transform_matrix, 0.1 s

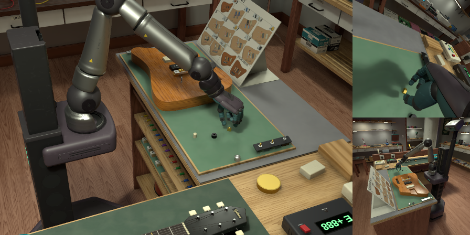R 508 -231 903, 1 0 -100, 83 -56 1, 12, tips 15 27 124, 15 66 125, 6 43 74, -9 40 66, -21 39 60. Base. Camera -184 -1321 1831, 33 74 -58, 92 -39 2
matrix: 0.559 0.829 0.005 0.508 0.829 -0.559 -0.003 -0.231 0.000 0.006 -1.000 0.903; gripper: 0.012; thumb: 0.015 0.027 0.124; index: 0.015 0.066 0.125; middle: 0.006 0.043 0.074; ring: -0.009 0.040 0.066; little: -0.021 0.039 0.060
base: 0.000 0.000 0.000

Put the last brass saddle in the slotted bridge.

matrix: 0.587 0.809 0.011 0.509 0.810 -0.587 -0.009 -0.232 -0.001 0.014 -1.000 0.885; thumb: 0.015 0.028 0.124
